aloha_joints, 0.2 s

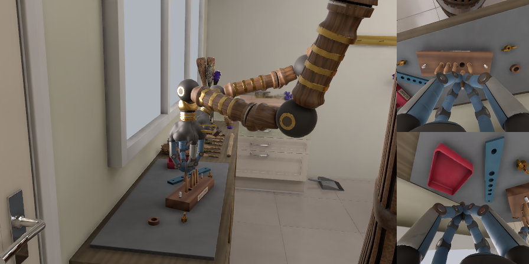R joints 54 46 -95 73 70 -44 -90, 771 -203 131, 36 47 -81, -33 87 36, 6, tips 0 -13 178, 12 0 179, 0 13 178, -14 0 179. L joints -28 14 11 86 -3 -100 -24, 618 55 135, 0 1 -100, -75 66 1, 6, tips 0 11 179, 12 -1 179, 0 -14 179, -14 0 178. Torso joints 697. Base. Camera 68 1138 568, 41 -88 -24, -90 -43 3
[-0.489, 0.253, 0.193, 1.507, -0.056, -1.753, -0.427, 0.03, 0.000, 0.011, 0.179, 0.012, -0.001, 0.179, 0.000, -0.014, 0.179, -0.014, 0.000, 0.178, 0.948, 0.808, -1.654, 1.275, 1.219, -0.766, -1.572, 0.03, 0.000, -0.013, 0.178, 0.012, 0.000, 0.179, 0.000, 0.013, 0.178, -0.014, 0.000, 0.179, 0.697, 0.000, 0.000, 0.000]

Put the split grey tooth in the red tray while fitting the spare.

[-0.495, 0.228, 0.192, 1.520, -0.043, -1.743, -0.418, 0.00, 0.000, 0.000, 0.172, -0.002, -0.001, 0.170, -0.002, 0.003, 0.168, 0.003, 0.000, 0.168, 0.963, 0.768, -1.557, 1.148, 1.413, -0.746, -1.784, 0.00, 0.000, -0.003, 0.172, -0.005, 0.000, 0.169, 0.000, -0.003, 0.169, 0.004, 0.000, 0.169, 0.697, 0.000, 0.000, 0.000]
